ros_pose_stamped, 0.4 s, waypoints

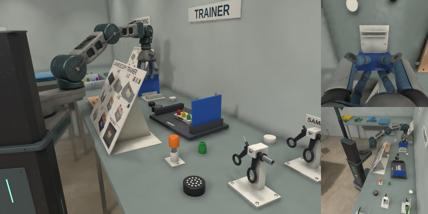R 559 -470 124, 1 0 -100, 44 90 1, 34, tips 0 -27 157, 26 0 158, 0 27 158, -26 0 158. Base. Camera -896 -432 390, 95 -7 -30, -9 -100 -5
pose: {position: {x: 0.5591, y: -0.4701, z: 0.1239}, orientation: {x: 0.225, y: 0.974, z: 0.002, w: 0.004}}
gripper: {position: 0.0342}
thumb: {thumb_x: 0.0000, thumb_y: -0.0267, thumb_z: 0.1574}
index: {index_x: 0.0265, index_y: 0.0000, index_z: 0.1578}
middle: {middle_x: 0.0000, middle_y: 0.0265, middle_z: 0.1576}
ring: {ring_x: -0.0262, ring_y: 0.0000, ring_z: 0.1576}
base: {forward: 0.0000, left: 0.0000, turn_left: 0.000}

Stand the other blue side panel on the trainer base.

gripper: {position: 0.0216}
thumb: {thumb_x: 0.0000, thumb_y: -0.0194, thumb_z: 0.1575}
index: {index_x: 0.0182, index_y: 0.0000, index_z: 0.1579}
middle: {middle_x: 0.0000, middle_y: 0.0196, middle_z: 0.1576}
ring: {ring_x: -0.0193, ring_y: 0.0000, ring_z: 0.1576}
base: {forward: 0.0001, left: 0.0000, turn_left: 0.000}
